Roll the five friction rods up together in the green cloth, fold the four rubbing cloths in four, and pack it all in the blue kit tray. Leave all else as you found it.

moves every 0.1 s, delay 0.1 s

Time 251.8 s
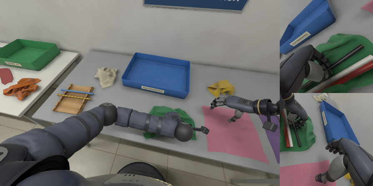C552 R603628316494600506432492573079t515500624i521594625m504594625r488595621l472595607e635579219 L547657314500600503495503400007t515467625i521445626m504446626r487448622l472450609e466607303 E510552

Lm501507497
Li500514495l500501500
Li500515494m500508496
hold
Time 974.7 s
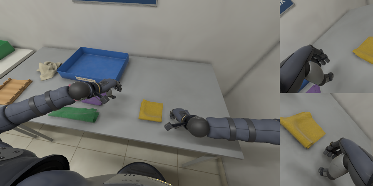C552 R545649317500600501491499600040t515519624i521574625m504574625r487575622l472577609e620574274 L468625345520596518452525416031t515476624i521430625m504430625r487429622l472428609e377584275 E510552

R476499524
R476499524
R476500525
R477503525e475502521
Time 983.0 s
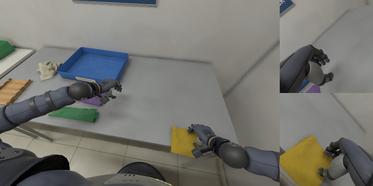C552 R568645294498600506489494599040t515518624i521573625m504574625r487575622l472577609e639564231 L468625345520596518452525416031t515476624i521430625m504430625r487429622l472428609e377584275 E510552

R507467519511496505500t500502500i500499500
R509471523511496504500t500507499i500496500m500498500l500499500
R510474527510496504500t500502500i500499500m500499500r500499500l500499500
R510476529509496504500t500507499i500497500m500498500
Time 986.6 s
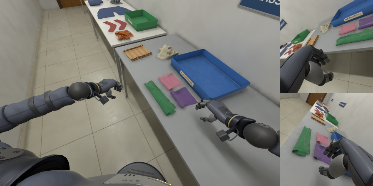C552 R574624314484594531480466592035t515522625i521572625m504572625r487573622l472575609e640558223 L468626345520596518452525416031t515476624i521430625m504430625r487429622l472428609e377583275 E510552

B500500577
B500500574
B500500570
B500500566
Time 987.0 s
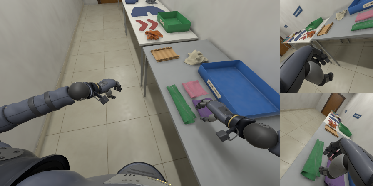C552 R574624314484594531480466592035t515522625i521572625m504572625r487573622l472575609e640558223 L468626345520596518452525416031t515476624i521430625m504430625r487429622l472428609e377583275 E510552

B500500561
B500500556
L501500500 B500500550
B500500545
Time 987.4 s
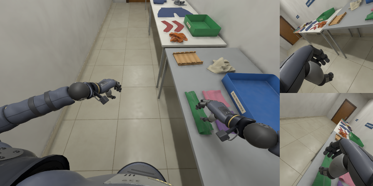C552 R574624314484594531480466592035t515522625i521572625m504572625r487573622l472575609e640558223 L468626345520596518452525416031t515476624i521430625m504430625r487429622l472428609e377583275 E510552

B500500539
B500500532
R501500499 B500500525
L501499500 B500500519
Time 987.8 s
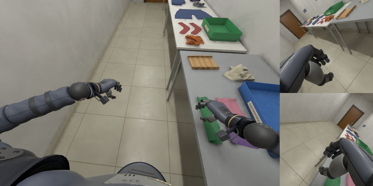C552 R575624314484594531480466592035t515522625i521572625m504572625r487573622l472575609e640558223 L468626345520596518452526416031t515476624i521430625m504430625r487429622l472428609e377584275 E510552

B500500512
L501500500
B506500501
B518500500
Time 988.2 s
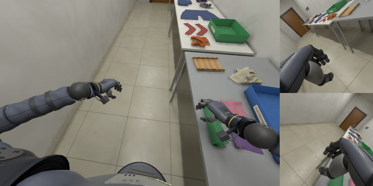C551 R575624314484594531480466592035t515522625i521572625m504572625r487573622l472575609e640558224 L468625345520596518452526416031t515476624i521430625m504430625r487429622l472428609e377584276 E510552

B531500500
R501502505 B543500499
B552500499
B558500499
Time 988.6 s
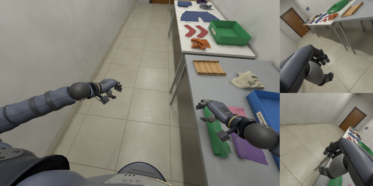C552 R575624314484594531480466592035t515522625i521572625m504572625r487573622l472575609e640558223 L468625345520596518452526416031t515476624i521430625m504430625r487429622l472428609e377584275 E510552

B561500500
B562500500
B558500500
B552500500
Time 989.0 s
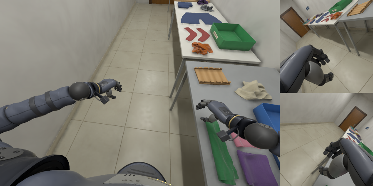C552 R575624314484594531480466592035t515522625i521572625m504572625r487573622l472575609e640558223 L468626345520596518452525416031t515476624i521430625m504430625r487429622l472428609e377584275 E510552

L500499499 B543500500
B531500500
B518500500
B506500499
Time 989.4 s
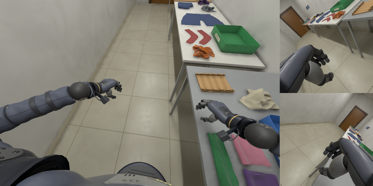C552 R575624314484594531480467592035t515522625i521572625m504572625r487573622l472575609e640558222 L468626345520596517452525416031t515476624i521430625m504430625r487429622l472428609e377584274 E510552

B500500495
B499500488
B500500481
B500500474
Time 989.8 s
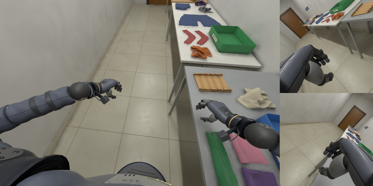C551 R575624314484594531480466592035t515522625i521572625m504572625r487573622l472575609e640558224 L468625345520596518452526416031t515476624i521430625m504430625r487429622l472428609e377584276 E510552

R501501501 B500500467
R501500499 L501500500 B500500461
B500500455
B500500450
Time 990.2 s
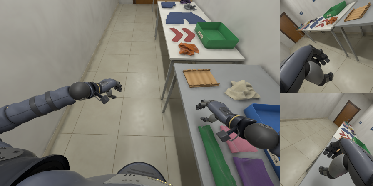C552 R575624314484594531480466592035t515522625i521572625m504572625r487573622l472575609e640558223 L468626345520596518452525416031t515476624i521430625m504430625r487429622l472428609e377584275 E510552

L501500500 B500500444
R500500500 B500500440
B500500435
B500500431
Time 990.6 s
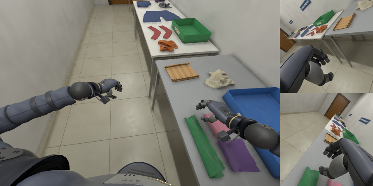C552 R575624314484594531480466592035t515522625i521572625m504572625r487573622l472575609e640557222 L468626345520596518452525416031t515476624i521430625m504430625r487429622l472428609e377584275 E510552

R501500499 B500500426
B500500423
L501500500500501500500 B500500421
B500500419
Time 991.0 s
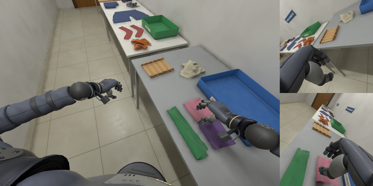C552 R575624314484594531480466592035t515522625i521572625m504572625r487573622l472575609e640557222 L469626345520596518452525416031t515476624i521430625m504430625r487429622l472428609e377584275 E510552

B500500417
B500500416
B500500415
B500500415
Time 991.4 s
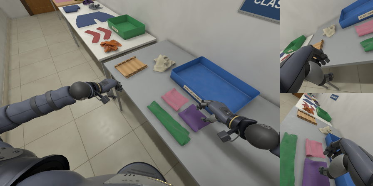C552 R575624314484594531480466592035t515522625i521572625m504572625r487573622l472575609e640557222 L469626345520596518451525416031t515476624i521430625m504430625r487429622l472428609e377584275 E510552

B500500416
B500500417
B500500419
B500500421
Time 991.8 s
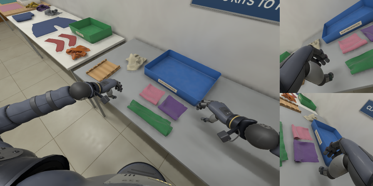C552 R575624314484594531480466592035t515522625i521572625m504572625r487573622l472575609e640557222 L469626345520596518451525416031t515476624i521430625m504430625r487429622l472428609e377584275 E510552

B500500424
B500500428
B500500432
L499500500 B500500436
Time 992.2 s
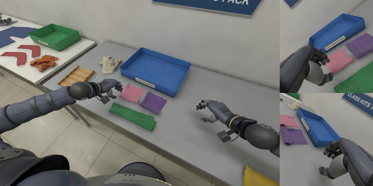C552 R575624314484594531480466592035t515522625i521572625m504572625r487573622l472575609e640557222 L469626345520596518451525416031t515476624i521430625m504430625r487429622l472428609e377584275 E510552

B500500441
B500500446
R499499500 B500500452
L499499500 B500500458
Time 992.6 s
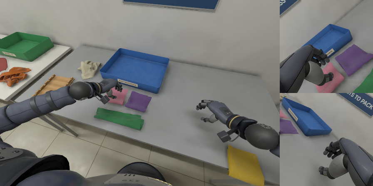C552 R575624314484594531480466592035t515522625i521572625m504572625r487573622l472575609e640557222 L468626345520596518451525416031t515476624i521430625m504430625r487429622l472428609e377584275 E510552

B500500464
B500500470
L499500499500499500500 B500500476
R499500501 B500500483
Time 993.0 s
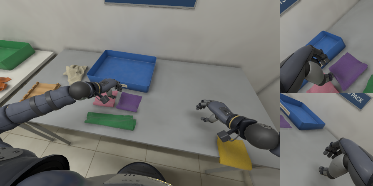C552 R575624314484594531480466592035t515522625i521572625m504572625r487573622l472575609e640557223 L468625345520596518452525416031t515476624i521430625m504430625r487429622l472428609e377584275 E510552

L499500500 B500500490
hold
hold
hold
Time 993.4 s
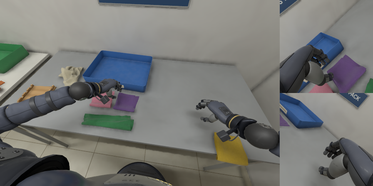C552 R575624314484594531480466592035t515522625i521572625m504572625r487573622l472575609e640558223 L468625345520596518452525416031t515476624i521430625m504430625r487429622l472428609e377584275 E510552

hold
hold
L490500504500498501500i500501500m500501500r500501500l500501500
L479500509499495501500i499500500
L470500513499493502500t501495499i500502499m500502499
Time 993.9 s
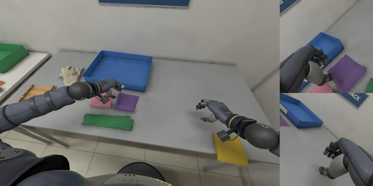C552 R575624314484594531480466592035t515522625i521572625m504572625r487573622l472575609e640558223 L465625346518597518454525415030t515476624i521431625m504431625r487430622l472428609e375582274 E510552

L465500515499492502500t500499500i500501500m500501500r500501500l500501500
L462501516499491502500t500496500i500502500m500501500
L461501516499490503500t500501500r500501500
L462501517499490503500t500497500m500501500
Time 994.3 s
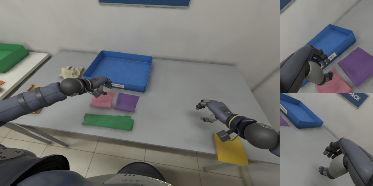C552 R575624314484594531480466592035t515522625i521572625m504572625r487573622l472575609e640558223 L450626353513597518464522409026t515473624i521432625m504432625r487431622l472429609e372574271 E510552

L462501518499491503500t500501500i500499500r500501500l500501500
L462501518499491502500i500500501
L462501517499491502500t500501500i500499500
L462502517499491503500i500501500
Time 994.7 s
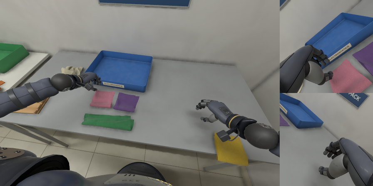C552 R575624314484594531480466592035t515522625i521572625m504572625r487573622l472575609e640558223 L433626360508598518477519405026t515473624i521432626m504433625r487432622l472430609e370570269 E510552

L463502518499491503500r500501500l500501500
L463502519498491502500t500496499i500504499m500501499
L463503519498491501500t500499500i500501500m500501500
L463505519498492500500t500497500i500502500m500501500
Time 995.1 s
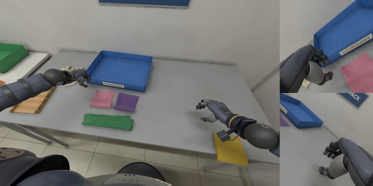C552 R575624314484594531480466592035t515522625i521572625m504572625r487573622l472575609e640558223 L416627368502599516489516402022t515471624i521435625m504433625r487433622l472431610e370569270 E510552

L463506519498492500500t500501501i500500501r500501500l501501500
L463507519497492500500t500497500i500502500m500501500
L463508519497492500500t500501500i501500500m500499500
L464509519498492500500t500501500m500501500
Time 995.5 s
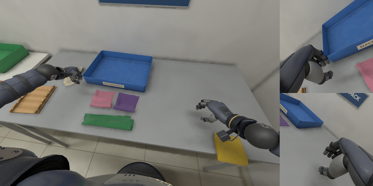C552 R575624314484594531480466592035t515522625i521572625m504572625r487573622l472575609e640558223 L399630376501599512501512401020t515470624i521436625m504434625r487434622l473432610e372572273 E510552

L464509519498492501500t500501500i500499500r500501500l500501500
L464510520498492501500
L465511520498492500500m500499500
L465512520498492500500t500496499i500503499m500501500
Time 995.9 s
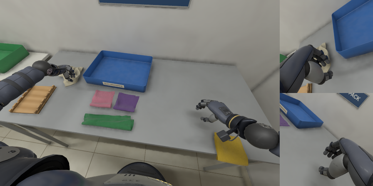C552 R575624314484594531480466592035t515522625i521572625m504572625r487573622l472575609e640558223 L384635385500600508513508401021t515471624i521435625m504435625r487435622l473432610e376578279 E510552

L466511520498492501500t500501500i500501500m500499500
L474509515498494501500t500496499i500502500m500501500e514505520
L484506509499496500500t501491498i500504499m500502499
L492502504t501487497i500506498m500504499
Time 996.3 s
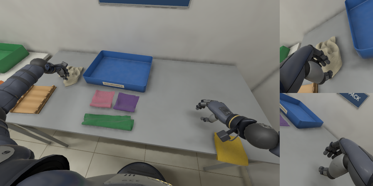C552 R575624314484594531480466592035t515522625i521572625m504572625r487573622l472575609e640558223 L371639391499600505523505403017t515468623i521437625m504435625r487435622l473432610e382581287 E510552

L497501501500499501500t500504502i500498501m500500501
Lt499509502
Lt499509502
Lm500499500
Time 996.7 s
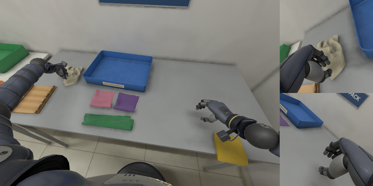C552 R575624314484594531480466592035t515522625i521572625m504572625r487573622l472575609e640558223 L369640392499600505524505403017t515469624i521437626m504436626r487435622l473433610e383581288 E510552

hold
L499501501500501500500m500501500r500501500l500501500
L498505503500502500500m500501500
L497509506500503500500t500499500i500501500m500502500r500502500l500502500
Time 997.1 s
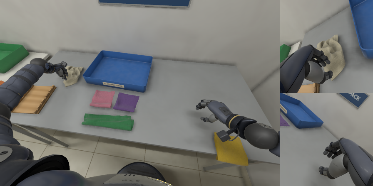C552 R575624314484594531480466592035t515522625i521572625m504572625r487573622l472575609e640558223 L369640393499600505523505403019t515470624i521436626m504436626r487435622l473433610e383582289 E510552

L497513509499504500500m500501500
L496515509499505500500t500498499i500503499r500502500l500502500
L496515508499505499500t501492498i500505498m500502499
L496516507499505500500t500499500i500502500m500501500r500502500l500502500
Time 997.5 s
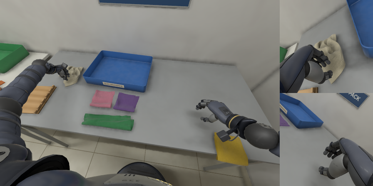C552 R575624314484594531480466592035t515522625i521572625m504572625r487573622l472575609e640558223 L367646396499600503517503402016t515469624i521438625m504437625r487437622l473435610e390584295 E510552

L496516507499506500500t500495499i500503499m500502499r500501500
L496514507499505500500t500503501i500498501m500500501r500501500
L499511504t500497500i500501500m500502500r500505500l500505500e531485531
L501507500500501501500t500503501i500498501m500499500r500501500l500501500e515492514
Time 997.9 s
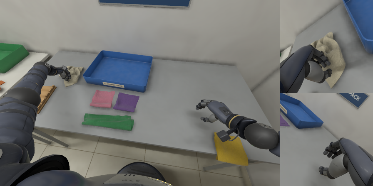C552 R575624314484594531480466592035t515522625i521572625m504572625r487573622l472575609e640558223 L366652399501600502510502401011t515466624i521440625m504439625r487439622l473437610e404580309 E510552

L499502498t500495499i500503499m500502499r500504500l500504500
Lt500502501i500499500m500501500r500498500l500498500
Lm500500501
hold
